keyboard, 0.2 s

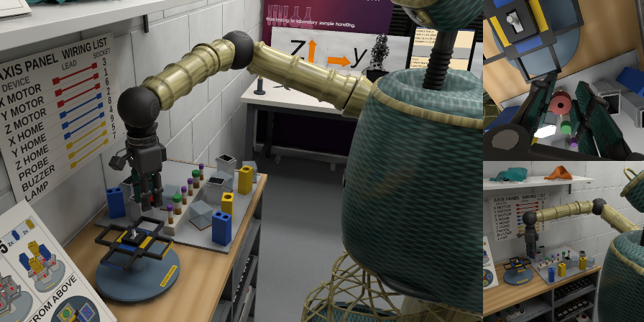R -207 516 753, 0 100 0, -58 0 81, 30. Camera 653, 2 48 88, 100 -3 0

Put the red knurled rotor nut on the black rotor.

> r4 s16 q13 x8
